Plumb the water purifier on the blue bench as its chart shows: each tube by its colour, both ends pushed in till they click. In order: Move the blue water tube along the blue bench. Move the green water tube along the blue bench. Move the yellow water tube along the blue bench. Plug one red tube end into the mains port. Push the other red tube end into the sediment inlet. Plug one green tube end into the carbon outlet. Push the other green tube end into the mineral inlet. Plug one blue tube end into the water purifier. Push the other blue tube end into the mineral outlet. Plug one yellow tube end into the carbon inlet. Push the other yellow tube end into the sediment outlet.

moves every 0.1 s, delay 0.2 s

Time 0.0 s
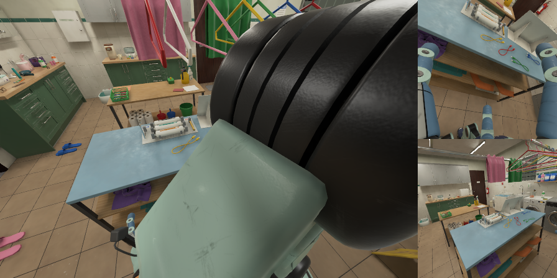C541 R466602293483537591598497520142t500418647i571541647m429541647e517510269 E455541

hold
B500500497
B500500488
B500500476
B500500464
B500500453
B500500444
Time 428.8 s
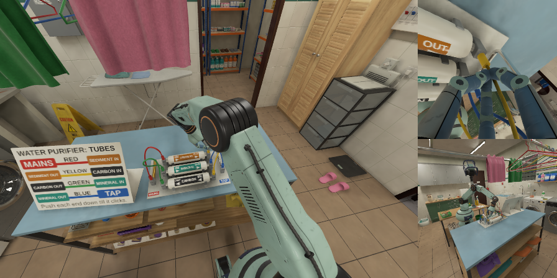C545 R499642377549587502585452521000t500498647i507506649m490504648e511549311 E488546

hold
hold
hold
hold
hold
hold
hold
hold
hold
hold
hold
R501499500
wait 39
R501500500t500505497i492494494m509497494
Rt500494499i500499497m502501497
Rt500484500i508503498m494506498
R501500500t500483500i511505499m492507499
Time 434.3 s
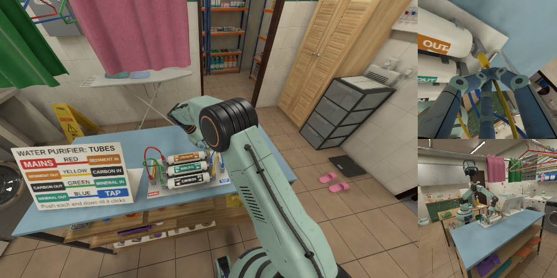C545 R499642377549587502585452521000t500497647i507506648m490504648e511549311 E488546

Rt500487500i511507500m491507500
Ri507504501
Ri502502500m498502500
hold
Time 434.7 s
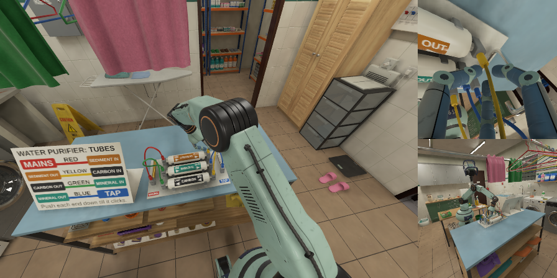C545 R499642377549587502585452521024t500480647i517510647m483510646e511549311 E488546

R499500500
Rm500499500
R498500500
R498499500
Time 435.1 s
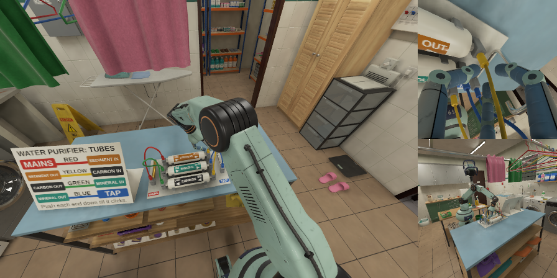C545 R499642377549587502585452521026t500479646i518511647m482511646e511549311 E488546

R494498499
R489497498
R483495497
R479493497
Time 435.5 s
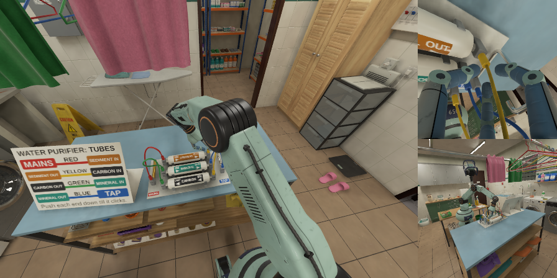C545 R497642377549587502585452521026t500479646i518511647m482510646e509550311 E488546

R476492497
R474491497
R480493497
hold
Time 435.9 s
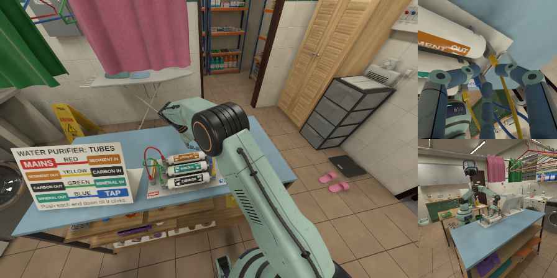C545 R487638375549587502585452521026t500479646i518511647m482510646e505553310 E488546

R499499500
hold
R500500500t500498500i501500500m499501500
R501493490501497501500t500486500i512506500m489507500
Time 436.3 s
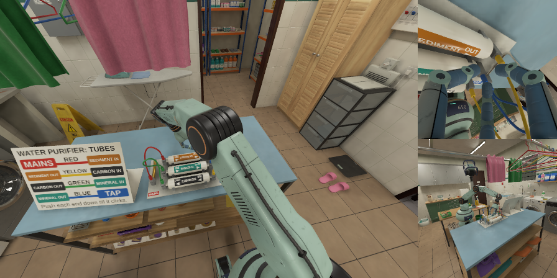C545 R484637375549587502585452521026t500479646i518511647m482510646e503554309 E488546

R503480475502492503500t500478500i519511500m481511500
R505471465503489504500i517510500
R506468463503489504500
R506467467503488503500
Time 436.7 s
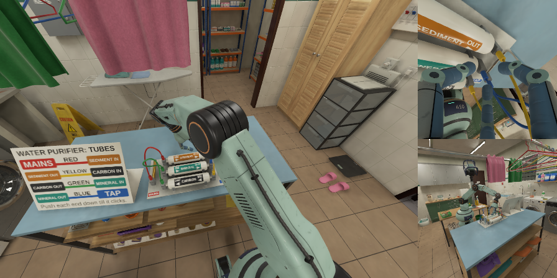C546 R484632368546588508584454527055t500463647i530517647m470517647e508540300 E488546

R506466472503487502500
R505464477502485501500
R505463481502483499500
R505462486502483497500
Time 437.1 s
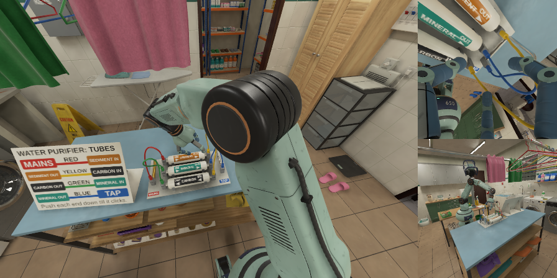C546 R487617355540589521580455541070t500457646i537521647m463521646e519523284 E488546

R505461488502483497500
R505460490503483496500
R506460490503483495500
R508463492504483495500
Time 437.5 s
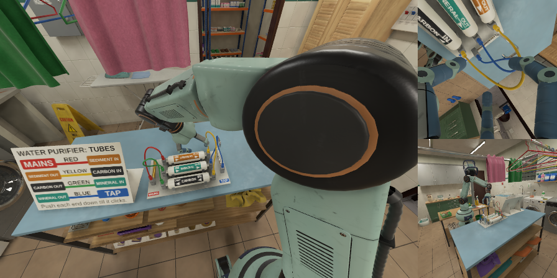C546 R489600349535587535565451558070t500457646i537522647m463521646e529514272 E488546

R511469494505484496500
R515473497505484496500
R517476499506484495500
R513483499505489497500
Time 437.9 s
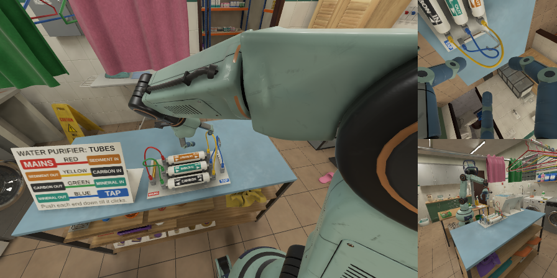C545 R493585346530582549545443569070t500457646i537522647m463521646e540509262 E488546

hold
R501499501
R499500501500500499500
R500500500
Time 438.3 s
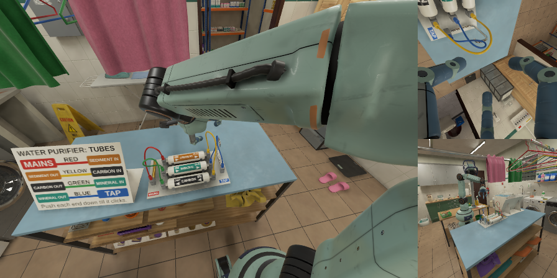C545 R497579346526578557533437571070t500457646i537522647m463521646e545508257 E488546

hold
hold
hold
hold
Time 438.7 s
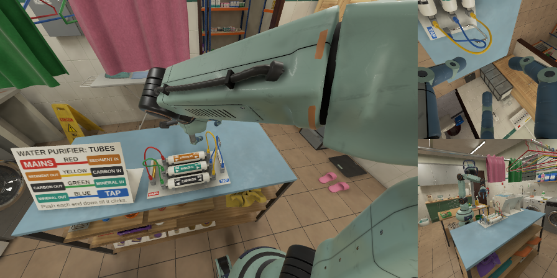C545 R497579346526578557533437571070t500457646i537522647m463521646e545508257 E488546

hold
hold
hold
hold
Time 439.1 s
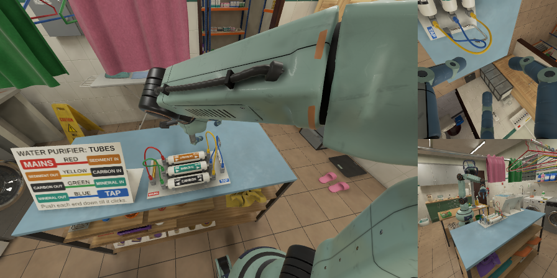C545 R497579346526578557533437571070t500457646i537522647m463521646e546508257 E488546

hold
hold
